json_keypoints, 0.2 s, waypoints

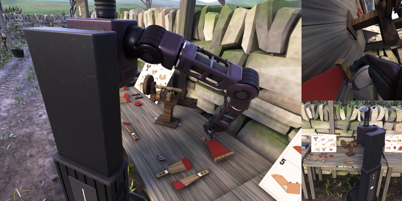R 388 -393 44, 38 -33 -86, 65 76 0, 13, tips 13 25 104, 20 51 105, 6 50 105, -8 34 52, -17 33 47. Base. Camera -440 -386 617, 82 36 -44, 42 -91 3
{"arm": {"points": [342.3, -353.6, 147.8, 377.3, -405.4, 44.1, 398.8, -380.5, 44.1], "thumb": [13.4, 24.8, 104.4], "index": [19.5, 50.6, 105.4], "middle": [5.7, 49.9, 104.7], "ring": [-8.2, 33.6, 51.7], "little": [-17.4, 33.5, 46.6]}, "base": [0.0, 0.0, 0.000]}

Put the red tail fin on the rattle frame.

{"arm": {"points": [332.7, -345.9, 171.3, 371.5, -395.5, 68.8, 386.1, -381.9, 69.6], "thumb": [14.4, 43.8, 97.4], "index": [18.4, 42.0, 102.3], "middle": [5.0, 42.1, 101.4], "ring": [-8.2, 33.6, 50.3], "little": [-17.4, 33.4, 44.8]}}
